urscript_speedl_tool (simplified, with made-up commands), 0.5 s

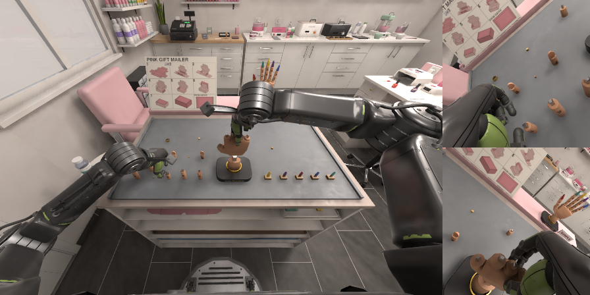R 56 346 380, 1 100 0, -1 0 100, 22, tips 15 26 124, 25 63 126, 7 63 125, -10 42 56, -22 41 51. L -219 474 338, 0 100 0, 0 0 -100, 11, tips 17 -28 107, 18 -65 108, 6 -43 74, -10 -40 66, -21 -39 59. Base. Head -1 46. Camera 543, 0 72 70, 100 0 0

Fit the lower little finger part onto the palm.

right: speedl(in_tool([0.005, -0.003, 0.006, 0.00, 0.00, 0.00]), a=5)
right: rq_move(237)
right: set_thumb([0.000, 0.000, 0.000])
right: set_index([0.000, 0.000, 0.000])
right: set_middle([0.000, 0.000, 0.000])
right: set_ring([0.000, 0.000, 0.000])
right: set_little([0.000, 0.000, 0.000])
left: speedl(in_tool([0.000, 0.000, 0.000, 0.00, 0.00, 0.00]), a=5)
left: rq_move(227)
left: set_thumb([0.000, 0.000, 0.000])
left: set_index([0.000, 0.000, 0.000])
left: set_middle([0.000, 0.000, 0.000])
left: set_ring([0.000, 0.000, 0.000])
left: set_little([0.000, 0.000, 0.000])
set_base([0.000, 0.000, 0.000])
set_head([0.00, 0.00])
